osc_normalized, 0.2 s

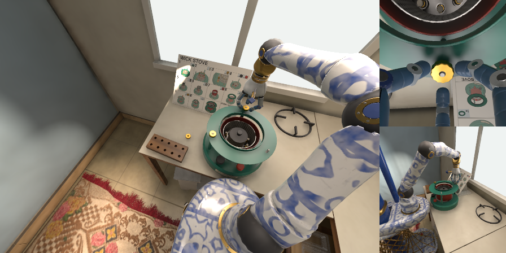R 548 66 1016, 0 -2 -100, 58 81 -1, 35, tips 0 -26 146, 22 13 147, -22 13 147. Base. Camera 35 174 1514, 53 18 -83, 32 -95 -1

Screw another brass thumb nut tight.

[0.003, -0.001, -0.002, -0.001, 0.004, 0.666, 0.50, 0.000, 0.000, 0.000, 0.000, 0.000, 0.000, 0.000, 0.000, 0.000, 0.000, 0.000, 0.000]
